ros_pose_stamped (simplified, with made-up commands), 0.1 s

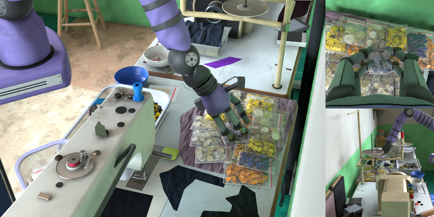R 513 -441 800, 49 -30 -82, -52 -86 0, 26, tips 18 -22 147, 18 20 147, -18 21 147, -18 -21 146. Camera 7 -1165 1532, 30 74 -60, 91 -41 -5
pose: {position: {x: 0.5132, y: -0.4406, z: 0.8001}, orientation: {x: 0.919, y: -0.255, z: 0.289, w: 0.081}}
gripper: {position: 0.0264}
thumb: {thumb_x: 0.0184, thumb_y: -0.0221, thumb_z: 0.1468}
index: {index_x: 0.0184, index_y: 0.0203, index_z: 0.1466}
middle: {middle_x: -0.0184, middle_y: 0.0211, middle_z: 0.1468}
ring: {ring_x: -0.0184, ring_y: -0.0211, ring_z: 0.1465}

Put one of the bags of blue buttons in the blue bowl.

pose: {position: {x: 0.5131, y: -0.4419, z: 0.7999}, orientation: {x: 0.919, y: -0.256, z: 0.289, w: 0.081}}
gripper: {position: 0.0363}
thumb: {thumb_x: 0.0184, thumb_y: -0.0261, thumb_z: 0.1462}
index: {index_x: 0.0184, index_y: 0.0263, index_z: 0.1465}
middle: {middle_x: -0.0184, middle_y: 0.0268, middle_z: 0.1465}
ring: {ring_x: -0.0184, ring_y: -0.0268, ring_z: 0.1466}
